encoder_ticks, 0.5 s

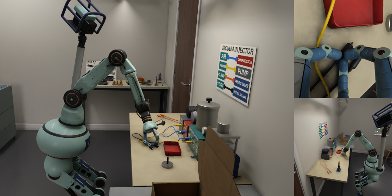R joints 9 30 118 84 -32 26, 464 -214 809, 29 -60 -75, -62 -71 33, 7, tips 0 -12 132, 10 6 131, -9 6 133. Torso joints 196. Base. Camera 280 -1503 1439, 9 96 -25, 100 -8 4
2145,2385,3389,3004,1682,2346,7,0,-12,132,10,6,131,-9,6,133,196,0,0,2048

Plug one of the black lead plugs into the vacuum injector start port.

2147,2369,3392,3025,1685,2319,0,0,-8,130,6,3,129,-5,3,129,196,0,0,2048
